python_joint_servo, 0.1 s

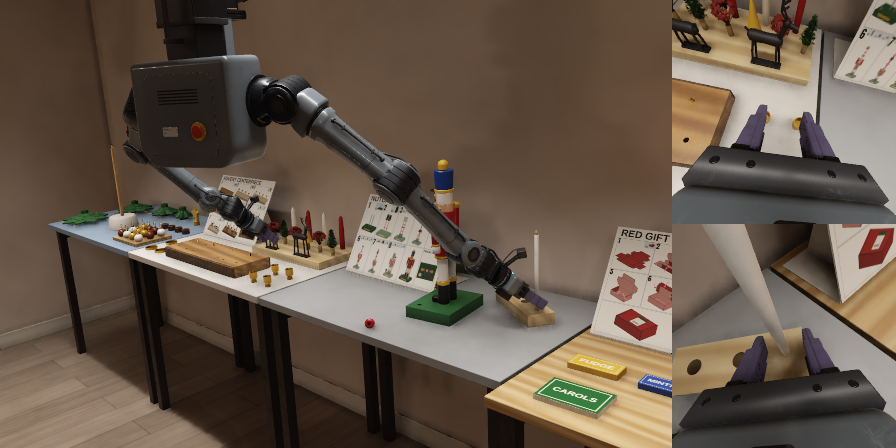R joints 12 52 -48 41 9 -19 -80, 422 -767 847, 49 -62 -61, -78 -62 -1, 50. L joints 56 50 -112 100 12 -38 -96, 513 203 934, 71 -20 -68, -27 -96 0, 47. Torso joints 610. Base. Camera -1368 -1188 1532, 84 49 -23, 49 -87 -7
right.servo_j([0.216, 0.907, -0.839, 0.709, 0.153, -0.326, -1.388])
right.gripper.move(0.050)
left.servo_j([0.975, 0.869, -1.950, 1.740, 0.216, -0.657, -1.677])
left.gripper.move(0.047)
torso.move(0.610)
base.move(0.000, 0.000, 0.000)

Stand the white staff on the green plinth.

right.gripper.move(0.010)
